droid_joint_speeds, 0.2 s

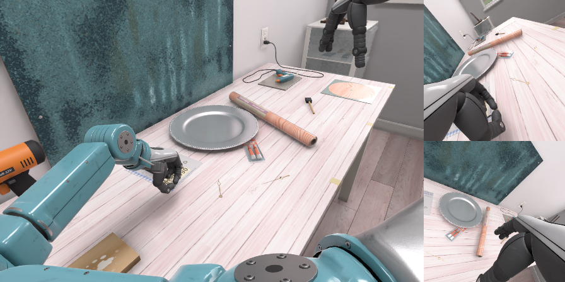R joints 140 22 -83 94 87 -96 71, 544 -58 1102, 0 0 -100, 100 0 0, 96, tips 15 -12 123, 21 106 124, 4 106 125. L joints 70 69 -53 102 90 -57 -3, 560 307 807, -8 -16 -98, -85 52 -2, 0, tips 18 -35 106, 19 -54 108, 6 -44 67. Torso joints 147. Camera 58 296 1254, 83 -14 -54, -19 -98 -3

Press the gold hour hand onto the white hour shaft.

[-0.01, 0.00, -0.01, 0.01, -0.01, 0.01, 0.01, 0.00, 0.000, 0.000, 0.000, 0.000, 0.000, 0.000, 0.000, 0.000, 0.000, 0.45, -0.54, -0.15, -0.91, -0.28, -0.18, 0.12, 1.00, 0.000, 0.000, 0.000, 0.000, 0.000, 0.000, 0.000, 0.000, 0.000, 0.005]
